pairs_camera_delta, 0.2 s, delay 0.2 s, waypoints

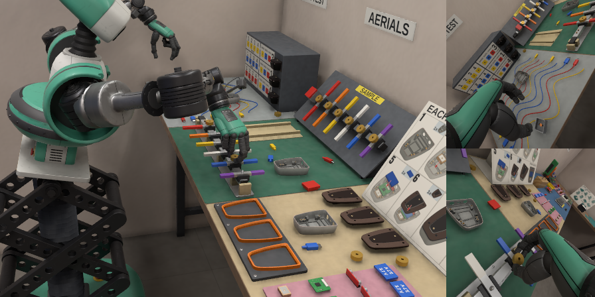R 32 20 1368, -3 90 43, 61 36 -70, 17, tips 14 31 124, 24 64 125, 6 63 125, -10 43 56, -22 42 51. L -230 -362 1930, -4 90 43, -99 -10 13, 50, tips 15 -14 125, 24 -79 125, 7 -80 125, -10 -40 66, -21 -39 59. Base. Camera 670, 4 -91 -42

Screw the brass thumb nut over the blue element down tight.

R: position x=+1 y=+0 z=-1 rotation rx=-1.1 ry=+5.6 rz=+3.0 grip=-14 thumb thumb_x=+4 thumb_y=+16 thumb_z=-5 index index_x=-1 index_y=-8 index_z=-2 middle middle_x=+0 middle_y=-6 middle_z=-2 ring ring_x=+0 ring_y=+0 ring_z=+0 little little_x=+1 little_y=-1 little_z=+0 | L: position x=+0 y=+0 z=+0 grip=-1 thumb thumb_x=+0 thumb_y=+1 thumb_z=+0 index index_x=+1 index_y=+0 index_z=+0 middle middle_x=+0 middle_y=+0 middle_z=+0 ring ring_x=+0 ring_y=+0 ring_z=+0 little little_x=+0 little_y=+0 little_z=+0 | base forward=+0 left=+0 turn_left=+0.0
